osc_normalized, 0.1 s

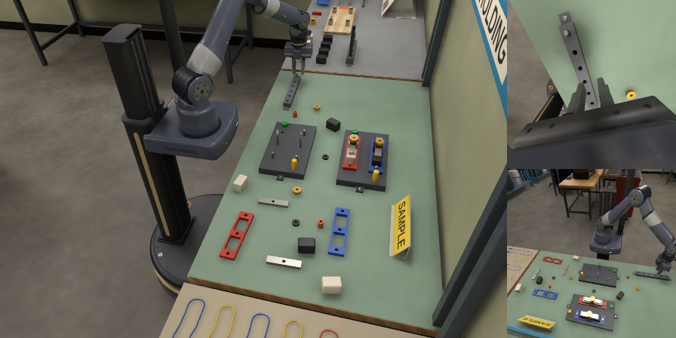R 355 428 949, 1 0 -100, 100 3 1, 25. Base. Camera 631 -1111 1816, -23 70 -67, 96 26 -6

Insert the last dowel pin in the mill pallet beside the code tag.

[-0.033, 0.133, -0.033, -0.005, 0.000, -0.015, 0.55, 0.000, 0.000, 0.000]
